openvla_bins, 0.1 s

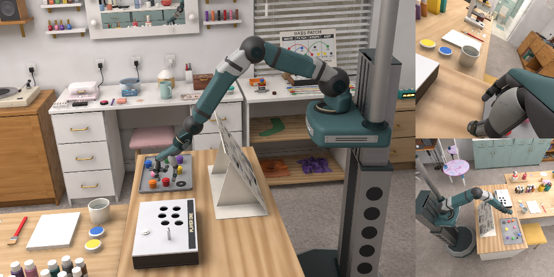R -163 155 1672, 3 98 18, -98 -1 21, 27, tips 15 17 124, 15 76 126, 7 43 74. Base. Camera 899, -5 -91 -41

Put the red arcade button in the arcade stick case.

129 123 145 132 129 129 73 128 128 128 128 128 128 128 128 128 128 128 128
